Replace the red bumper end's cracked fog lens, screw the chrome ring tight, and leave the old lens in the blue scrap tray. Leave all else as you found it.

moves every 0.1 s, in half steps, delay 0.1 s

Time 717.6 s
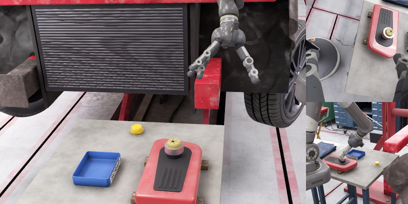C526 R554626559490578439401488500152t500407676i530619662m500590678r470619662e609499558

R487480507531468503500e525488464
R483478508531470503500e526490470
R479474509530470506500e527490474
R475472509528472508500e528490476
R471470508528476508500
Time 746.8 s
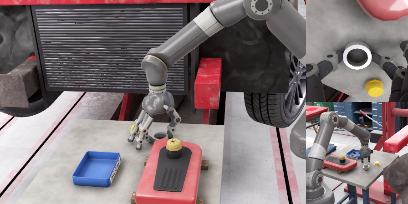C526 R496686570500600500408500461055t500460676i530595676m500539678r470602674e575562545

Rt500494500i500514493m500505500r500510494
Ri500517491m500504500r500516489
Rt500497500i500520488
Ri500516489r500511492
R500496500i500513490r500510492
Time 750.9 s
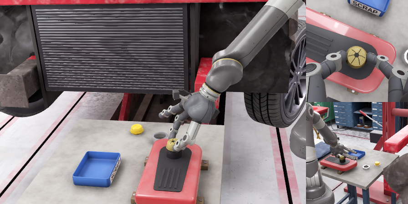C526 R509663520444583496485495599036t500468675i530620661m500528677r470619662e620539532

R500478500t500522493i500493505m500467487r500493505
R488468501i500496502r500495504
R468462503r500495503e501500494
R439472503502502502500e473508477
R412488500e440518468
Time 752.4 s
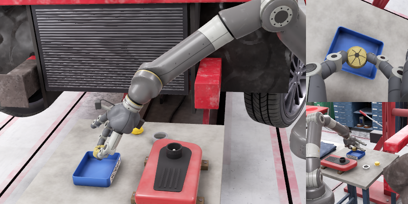C526 R448669523442581503491490599035t500469675i530608670m500528677r470604673e577564519

R482518502
hold
hold
R502498502500500502500
hold
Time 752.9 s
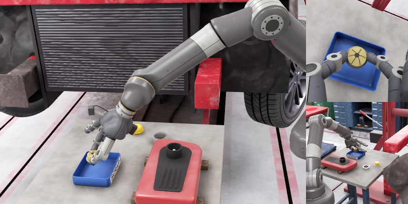C526 R444672523441581503491490599035t500469675i530608670m500528677r470604673e572569519

R500500500
R504508499
R510522500
R511534502
R506544501
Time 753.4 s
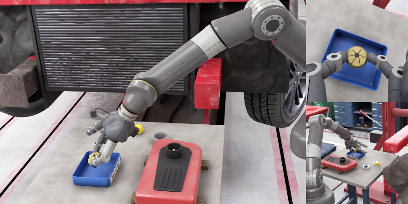C526 R446676523440580503491489599035t500469675i530608670m500528677r470604673e572569518

R502542500
R502530502
R500514502
hold
hold
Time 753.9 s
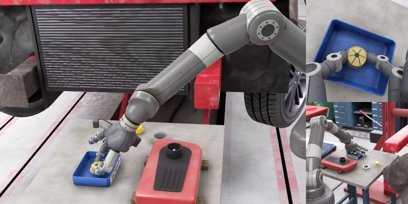C526 R446684523440580503491489599035t500469675i530608670m500528677r470604673e569572519

hold
Rt500520494m500469489r500504497
Rt500510498m500485496r500502499
R502500500t500499500m500500501r500501500
Rt500498500m500501500
Rt500497500m500502500
Rt500497500m500503499r500500501
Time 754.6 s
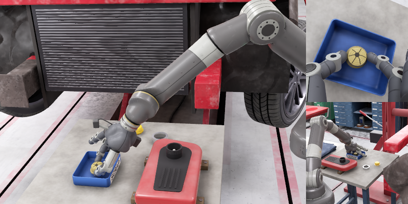C526 R446684523440580503491489599040t500467675i530608670m500531678r470604673e569572519

Rt500495500i500505496m500505499r500507496
Ri500511492m500505500r500511492
Rr500509494
Ri500508494r500514489
Ri500505496r500510492
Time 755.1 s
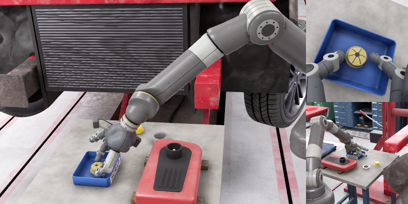C526 R446684523440580503491489599050t500462675i530616665m500536678r470611668e569572519

R500490500i500505496r500507495
R500478500i500505496r500505496
R503466505i500505496r500505496
R508464517500502500500i500505496r500506494
R517464539498506498500
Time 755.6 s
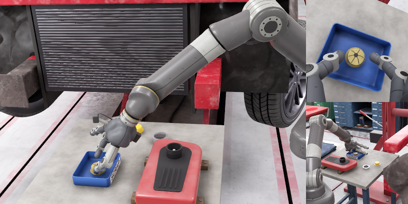C526 R447678524440580503491489599050t500462675i530622660m500536678r470621661e571570519

R528468564498512498500r500504496
R538472584498514498500i500502498
R542476591497514497500
R543480595497516497500
R543484595498516498500
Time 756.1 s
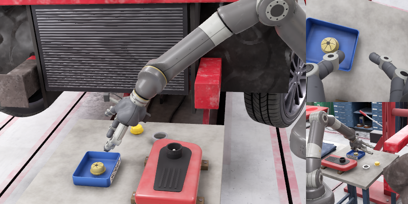C526 R456670544442581508503492600050t500462675i530623659m500536678r470621660e577562526

R542484593498516498500i500503497r500505496
R543486595498516498500
R543492595500516498500
R543496595500516498500r500501499
R540506590498514498500
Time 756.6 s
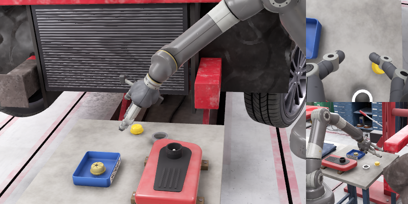C526 R468667570445582515518494598050t500462675i530622659m500536678r470625656e584555535

R538518584498514498500
R528528562500510498500
R515530530500506500500
R504522509
R500510502
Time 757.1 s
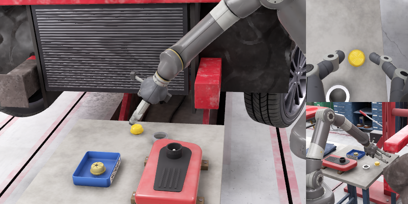C526 R475673587447582519527495596051t500462675i530622659m500536678r470625656e584555544

hold
hold
R500500500t500498500m500501500
R500508502t500497500m500502500
R503520503
R503538503
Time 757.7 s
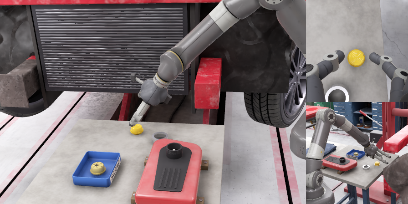C526 R475674587447582519527495596052t500461675i530622659m500537678r470625656e583555544

R503548503
R500540500
R500526500
R502512500
hold
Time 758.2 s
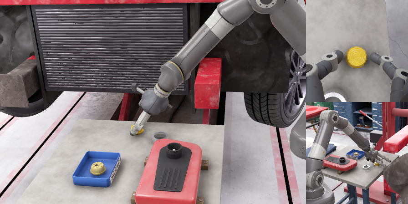C526 R476684587447582519527495596055t500459675i530622659m500538678r470625656e579559548

hold
R500500500t500503500i500502498m500496500
Rt500511500m500488500
hold
Rt500501500m500497500r500499501
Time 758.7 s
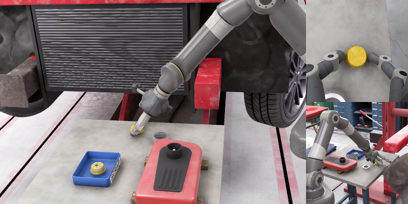C526 R476685587447582519527495596043t500464675i530622660m500532678r470625656e579559548

Rt500508498i500501499m500488496r500496503
Rt500516495i500497502m500475491r500493506
R500496500t500523493i500494505m500467487r500493506
R502484500t500522493i500493506m500469488r500492506
R503468495t500523492i500495504m500468487r500492506
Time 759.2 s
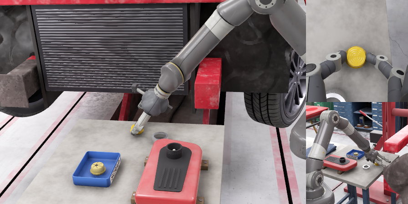C526 R476684587447582519527495596035t500468675i530615665m500527677r470619662e579559548

R513450475500494500500t500523493i500495503m500469488r500492506
R524436450500490498500t500522493i500496503r500492505
R534436431500488498500r500492505
R542446419500486498500t500521493m500469488r500492505
R545454413500484498500i500501499m500470488r500492505
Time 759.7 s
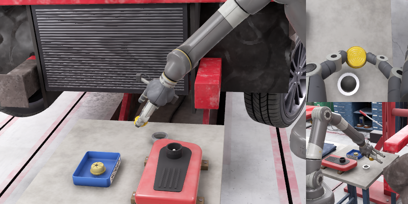C526 R482670575446583515519495598035t500469675i530608671m500527677r470606671e590551542

R544458411500482498500
R544462409500482498500
R545466406500484498500t500520494m500471489
R547468406500484500500
R547470406500482500500
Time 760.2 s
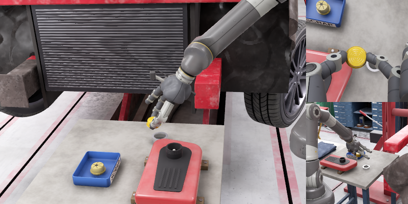C526 R494659550444583506503495600035t500469675i530604673m500527677r470599675e609542535

R547474406500482500500
R545482406500482500500
R543496413500484500500
R536510429500486500500
R521522455
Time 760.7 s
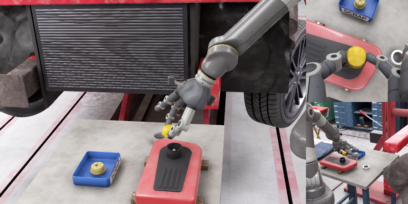C526 R507654525443582498487494599035t500468675i530604673m500527677r470599675e624538535

R510526479
R503518495498498498500
Rt500519494m500472490
hold
hold
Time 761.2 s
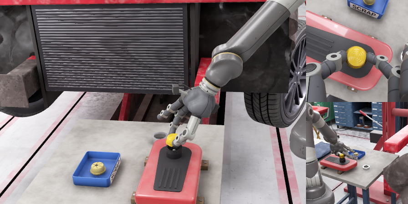C526 R509659521444583495485495599035t500468675i530603673m500527677r470599675e623539533

hold
hold
R500504500
R500512500
R500516500
R500516500
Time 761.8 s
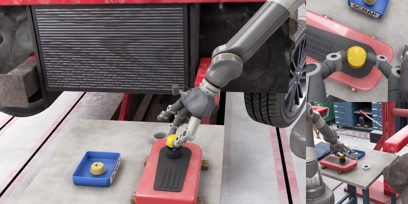C526 R509660520444583495484495599035t500468675i530603673m500527677r470599675e622539533

R500512500
R500510500
R500506500
hold
hold
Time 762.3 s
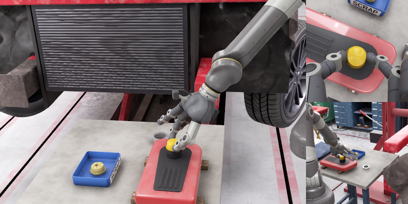C526 R508663520444583495484495599035t500469675i530603673m500527677r470599675e620539532

R500498500t500510497i500502499m500486496
Rt500501500i500501500m500499500
R500498500t500498500m500501500
R500496500t500497500m500502500
R500488502t500496500i500499501m500503500
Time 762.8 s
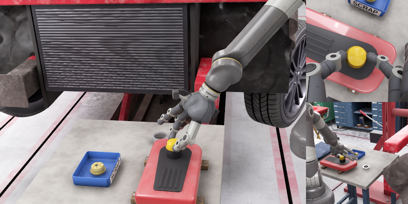C526 R509663520444583495484495599039t500467675i530604673m500530678r470599675e620539532

R500476502t500492500i500506497m500508500r500507496
R498456502502498500500t500487500i500513491m500515500r500514491
R498442509506492499500i500510493r500515491
R494442522513480493500i500513490r500514490
R490450537520470490500r500513490
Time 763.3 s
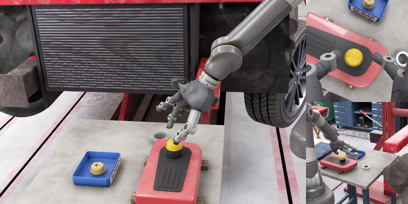C526 R508652522445583495480492598065t500455675i530613667m500543678r470613667e626538535

R488472541524462487500i500509493r500510492
R489492543523460485500i500505495
R485502546523458485500i500504496
R484510548523454485500i500505496r500501499
R486518550523452485500i500505496r500501499
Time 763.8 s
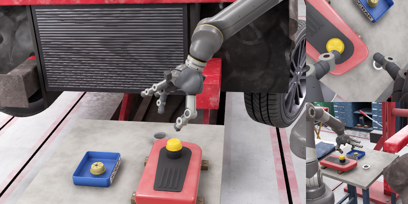C526 R505648534458591496444477579069t500453675i530620661m500545678r470624658e623538536

R487524552523448485500i500505496
R484532557521444483500i500501499r500502498
R482538561521440481500e431522511
R483542565518436480500
R484544567516434478500
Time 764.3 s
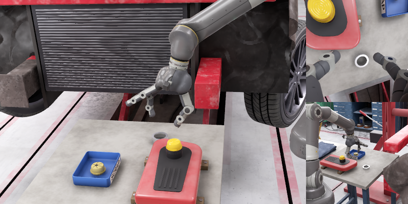C526 R501656549475597498409478534069t500453675i530624657m500545678r470623659e607543536

R482548567514432479500
R481550565512432479500
R484548559508440482500
R487544546505452485500
R492536530502468491500
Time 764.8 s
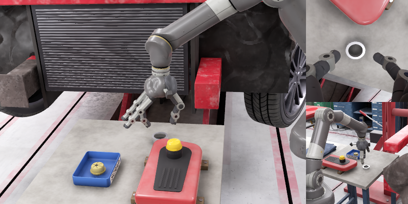C526 R497670567496600499404496473069t500453675i530624657m500545678r470623659e586554544

R495526515501484496500
R499512506502494498500
hold
hold
R500510500
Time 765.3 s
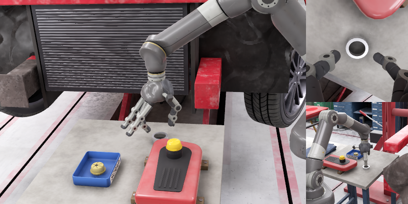C526 R496674570501600500408500461069t500453675i530624657m500545678r470623659e580558547

R500522500
R500538500
R500546502
R500540502
R500528500
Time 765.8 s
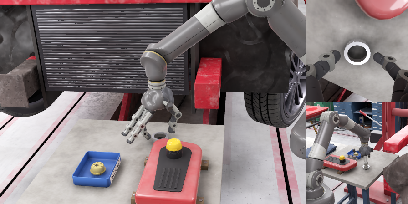C526 R496683570501600500408501462069t500453675i530624657m500545678r470623659e577561547

R502512498
hold
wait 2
Rt500504500m500496500r500502498
Rt500505500m500495500
hold
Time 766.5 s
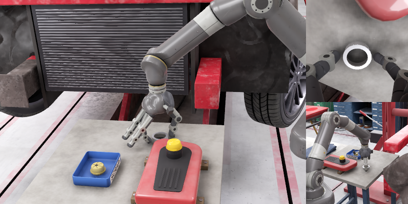C526 R496686570500600500408500462068t500453675i530624657m500545678r470623659e575562547

Rt500505500m500495500
Rt500505500m500495500
Rm500495500
Rt500504500m500500501
Rt500507499i500498502m500488498r500501499
Rt500516497i500495505m500474493r500498502
Rt500522494i500493506m500463487r500494505
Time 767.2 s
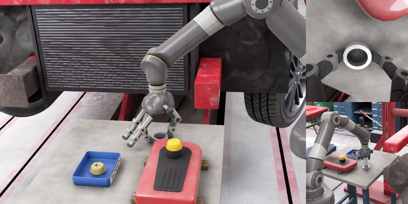C526 R496686570500600500408500462054t500461676i530624657m500539678r470622660e575562547

R500498500t500523494i500492507m500466488r500492506
R500484500t500525493i500492506m500465488r500491506
R500466500500498500500i500492506r500494504
R501438496500492500500i500493505r500498501
R502414489500484500500
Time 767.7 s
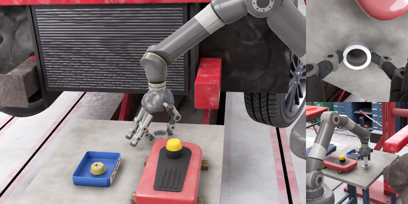C526 R496682570500600500408500461051t500461676i530611668m500536678r470607671e577561547

R505404474500466500500
R508408461500448500500
R510424453500432500500e538474488
R513444446500422498500
R512462442500420498500
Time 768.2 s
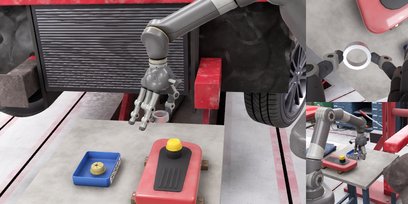C526 R498658562499600500430499428051t500461676i530606671m500536678r470603673e588552545

R513474444500420498500
R513484444500420500500
R512490442500420500500
R512494442500420498500
R513496444500418498500
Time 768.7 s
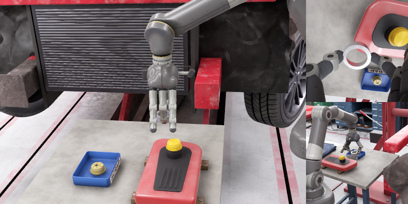C526 R501652546500600500501500400051t500461676i530606671m500536678r470603673e594548544

R513498444500418500500
R513500444500420500500
R514502442498420500500
R513504444498422500500
R512506450500430500500
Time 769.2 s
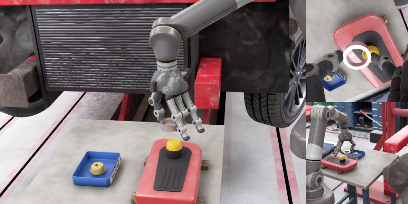C526 R505651530500600500572500430051t500461676i530606671m500536678r470603673e596547543

R509512457500442500500
R504516472500462500500
R501516487498482500500
R501510496498494498500
hold
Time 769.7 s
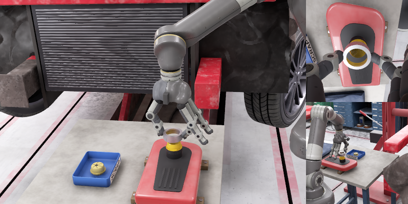C526 R507655520500600500595500470051t500461676i530606671m500536678r470603673e595548543

R500500502500500500500
hold
R502502500
R502508500
R502516502e498500492
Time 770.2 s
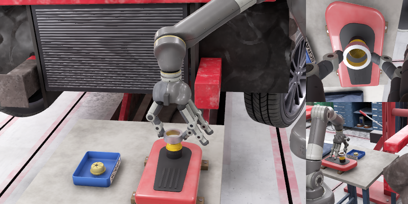C526 R507655520500600500596500470051t500461676i530606671m500536678r470603673e595548543

R502520502
R502522500
R500524500
R500522500
R500518500
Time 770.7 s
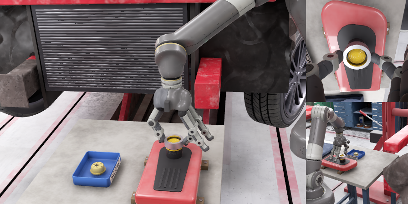C526 R507661520500600500595500470051t500461676i530606671m500536678r470603673e593549542

R500514500
hold
hold
R502502500500512500500
R500502500500528500500
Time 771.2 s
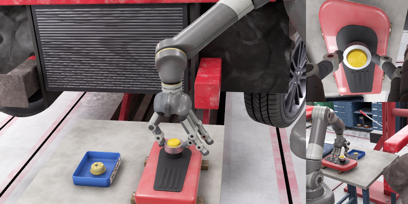C526 R507664520500600500595500470051t500462675i530606671m500536678r470603673e592550542

R500502500500548500500
R500502500500568500500
R500502500500586500500
R500502502500598500500
R500502502500602500500
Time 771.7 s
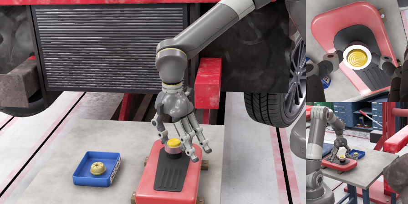C526 R507664520500600500567500426051t500462675i530606671m500536678r470603673e593549540

R500502502500602498500
R500502502500602498500
R500502502500604500500
R500502502500604500500e505500474
R500502502500602500500
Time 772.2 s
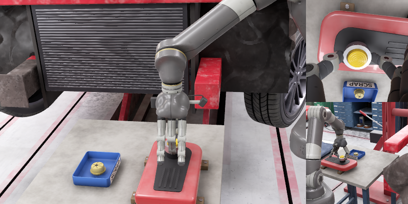C526 R507664520500600500476500403051t500462675i530606671m500536678r470603673e594549535

R500502502500602500500
R500502502500602500500
R500502502500602500500
R500502502500604500500
R500502502500604500500
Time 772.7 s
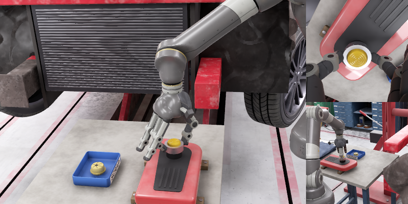C526 R507664520500600500406500466051t500462675i530606671m500537678r470603673e594549529

R500502502500602500500
R501502504500602500500
R501502504500602500500e502504473
R501502504500602500500
R500502502500602500500
